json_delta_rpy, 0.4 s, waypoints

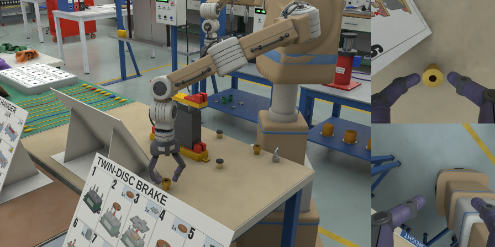R 303 -347 946, 0 0 -100, -100 0 0, 64, tips 0 -19 146, 0 62 147. L 446 452 839, 0 0 -100, -95 -31 0, 37, tips 0 28 145, 0 -26 146. Base. Camera 324 1530 1510, 5 -91 -40, -100 -5 -1

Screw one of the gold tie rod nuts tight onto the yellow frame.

{"right": {"position": {"x": -0.3, "y": -0.4, "z": -0.1}, "thumb": {"thumb_x": 0.0, "thumb_y": -0.3, "thumb_z": -0.8}, "index": {"index_x": 0.0, "index_y": -0.1, "index_z": 0.1}}, "left": {"position": {"x": 0.0, "y": 0.0, "z": -2.0}, "rotation": {"roll": 0.1, "pitch": -0.4, "yaw": 0.0}, "grip": 0.30, "thumb": {"thumb_x": 0.0, "thumb_y": -2.1, "thumb_z": 0.8}, "index": {"index_x": 0.0, "index_y": 0.6, "index_z": 0.7}}, "base": {"forward": -0.6, "left": 0.1, "turn_left": 0.0}}
